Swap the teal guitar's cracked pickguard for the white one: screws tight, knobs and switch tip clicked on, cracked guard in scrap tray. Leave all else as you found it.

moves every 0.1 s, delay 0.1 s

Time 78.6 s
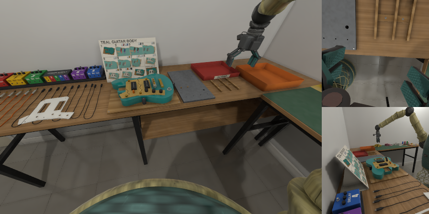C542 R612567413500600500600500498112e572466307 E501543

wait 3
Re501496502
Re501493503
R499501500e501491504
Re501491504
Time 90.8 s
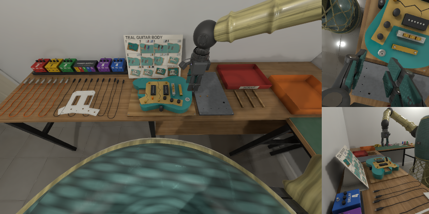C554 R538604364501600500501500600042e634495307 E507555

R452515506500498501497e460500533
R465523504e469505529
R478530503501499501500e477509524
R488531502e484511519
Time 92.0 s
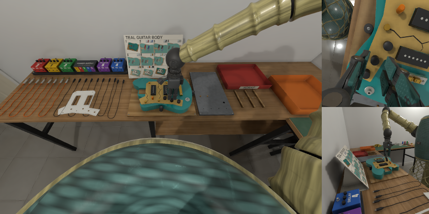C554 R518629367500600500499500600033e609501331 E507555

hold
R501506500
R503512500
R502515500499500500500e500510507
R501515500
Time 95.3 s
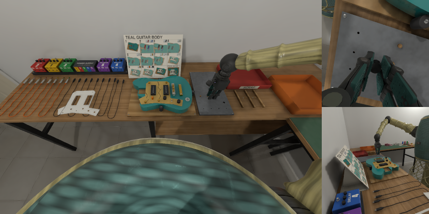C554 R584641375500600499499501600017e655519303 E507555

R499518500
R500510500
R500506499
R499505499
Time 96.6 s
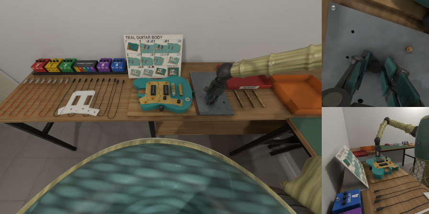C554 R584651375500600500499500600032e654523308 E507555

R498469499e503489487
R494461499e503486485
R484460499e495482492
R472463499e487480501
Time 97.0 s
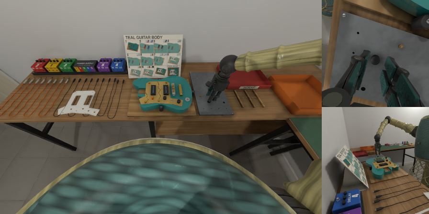C554 R583639375500600500499500600032e655518302 E507555

R458474499e477481514
R447487498e470483525
R443496498e464486531
R442499498e461488533
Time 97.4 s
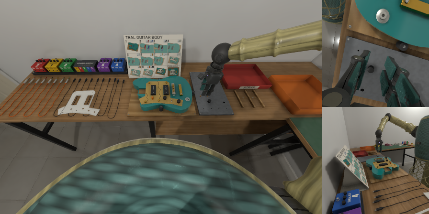C554 R566627374500600500499500600032e646509308 E507555

R441500497e459490532
R440500497e457491531
R441500498e456493529
R442501498e456494528
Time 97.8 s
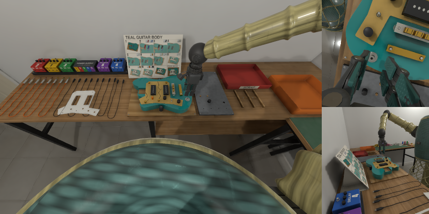C554 R540627373500600500499500600032e627504322 E507555

R445502498e457497525
R450505498e459499523
R460512498e466504520
R471516499e474507517
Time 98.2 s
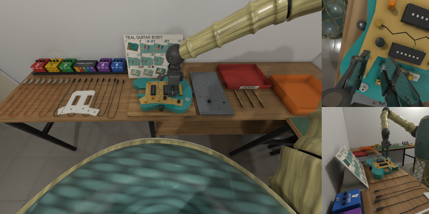C554 R516628372501600499499501600032e607502334 E507555

R486512500
R496505500
hold
hold
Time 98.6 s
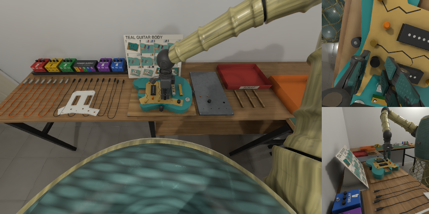C554 R508633372500600499499501600032e599504338 E507555

hold
R500505500
R500510500
R500512500
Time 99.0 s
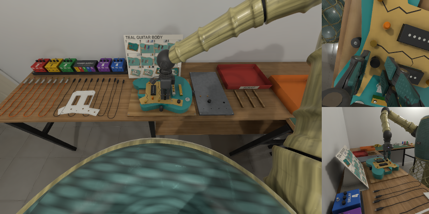C554 R508634372500600499499501600032e599504339 E507555

R500511500
R500507499
R500503500500500500477
hold
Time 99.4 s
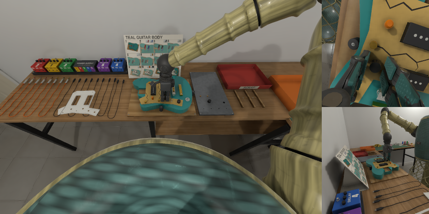C554 R508638372500600499499501600032e597506340 E507555

hold
hold
R500499500
R500494500
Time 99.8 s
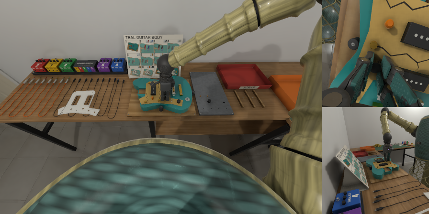C554 R508639372500600499499501600017e597506341 E507555

R500488500
R500482500e507494493
R502484500e508496494
R516483501e521493487
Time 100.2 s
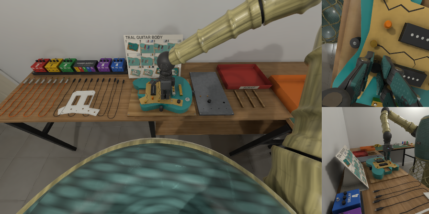C554 R508634372500600499499501600017e599505339 E507555

R532481502e533493480
R546486501e543498476
R554494502e545502475
R555499504e545505475
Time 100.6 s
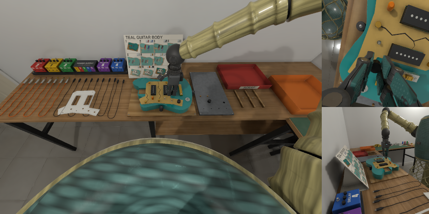C554 R521627372499600500499500600017e612502331 E507555

R556500504e544506473
R557500502e543507471
R556500502e540509471
R553505503e535511474
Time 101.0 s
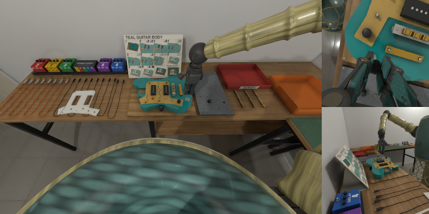C554 R546627374499600500499500600017e632506319 E507555

R547512503e530513479
R536519502
R526526502
R515529501
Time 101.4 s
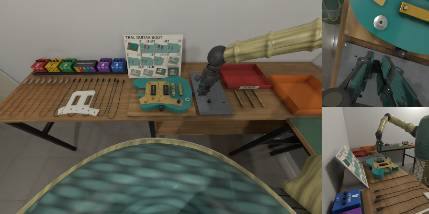C554 R566632375499600499499501600017e646512309 E507555

R508529501e502514508
R503528501e501514510
R501525500
R499517500
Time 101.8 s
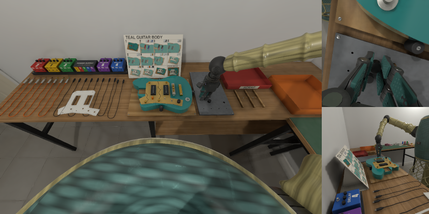C554 R571645375500600499499501600017e647518313 E507555

R499510499
R499506500
R500505500
R500503500
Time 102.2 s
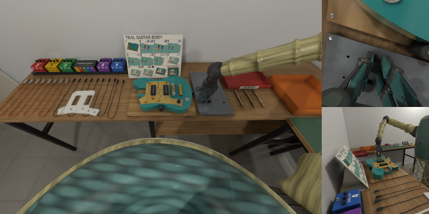C554 R571651375500600500499500600017e646520316 E507555

hold
hold
R500502500500500500515
R500501500
R499493500
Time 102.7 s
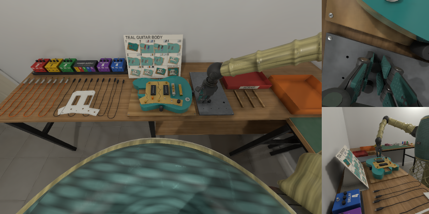C554 R571651375500600500499500600018e646520316 E507555

R499482500e505494491
R498470499
R496463498
R488462497e499482488
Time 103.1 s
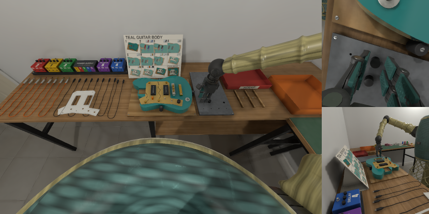C554 R571644375500600500499500600032e647517312 E507555

R478464495e494483494
R466473492e484482504
R457483490e475483514
R451492488e470485520
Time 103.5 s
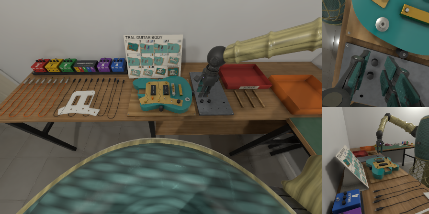C554 R562629373500600500499500600032e643509310 E507555

R449498488e467487523
R452503488e466491524
R457506489e468494522
R466511491500500501500e473499520
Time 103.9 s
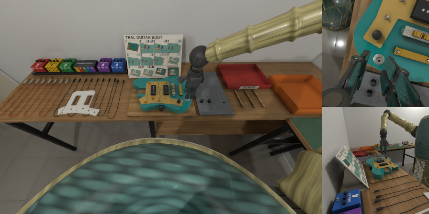C554 R541627368500600500499500600032e629503320 E507555

R476515494e479503518
R487511497e489504511
R496505500
R500501500
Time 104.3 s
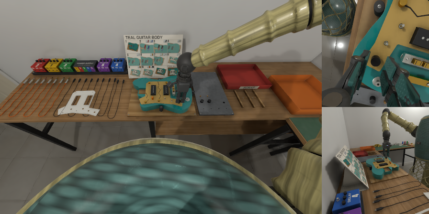C554 R530633364500600499499501600032e619503327 E507555

hold
hold
hold
R500505500
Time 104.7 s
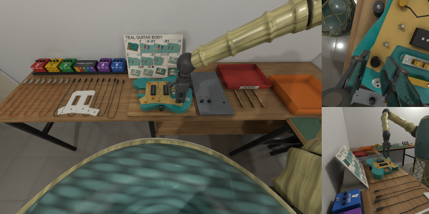C554 R529633365499600500499500600032e619503327 E507555

R500510500
R500513500
R500512500
R500507500
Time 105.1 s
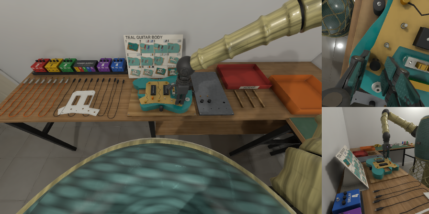C554 R530637365500600499499501600032e618505329 E507555

R500502500500500500477
hold
hold
R499500500
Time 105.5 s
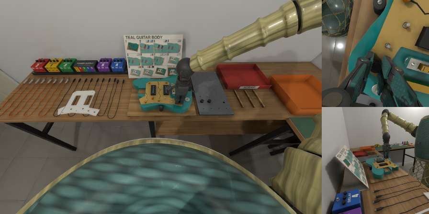C554 R530639365499600499499501600018e617506330 E507555

R499499500
R499494500
R499488500
R500484500e506495493
R503485500e509497492
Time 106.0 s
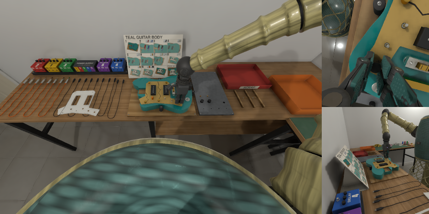C554 R530636365500600499499501600017e617504329 E507555

R517484502e519496484
R533481505e532498474
R547485507e540503469
R555494508e542509469
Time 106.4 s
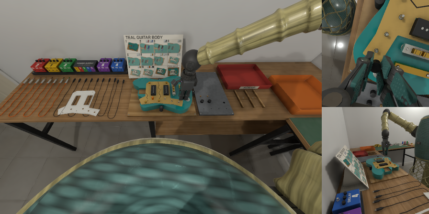C554 R537629366499600500499500600017e627503321 E507555

R557499510e541512469
R558500510e538513469
R558500509e536513469
R558500509e533514469
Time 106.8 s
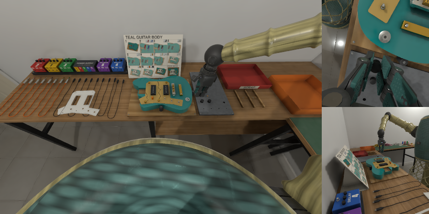C554 R562627370499600499499501600017e645508307 E507555

R556504509e528515472
R552509509e524516477
R541518507e517516487
R530526505e511516497
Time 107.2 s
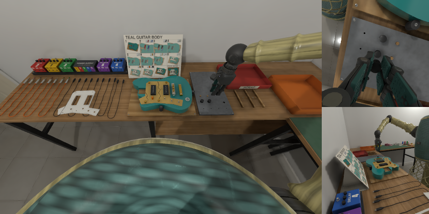C554 R586629374498600499499500600017e658515295 E507555

R518530503e505514504
R509531502e501512509
R503529501e499511511
R500525500e499510510
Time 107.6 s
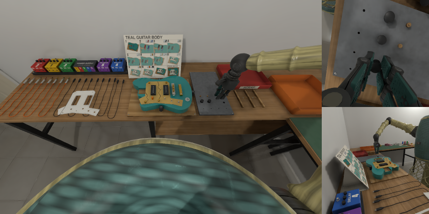C554 R596642375499600499499501600017e662522295 E507555

R499518499
R500510500
R500506500
R499505500
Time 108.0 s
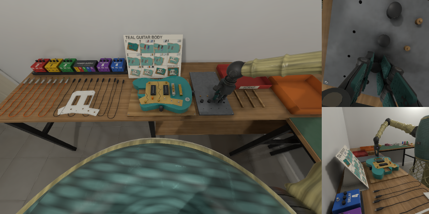C554 R596650375499600500499500600017e661525299 E507555

R499503500
hold
hold
R499501500500500500514
hold
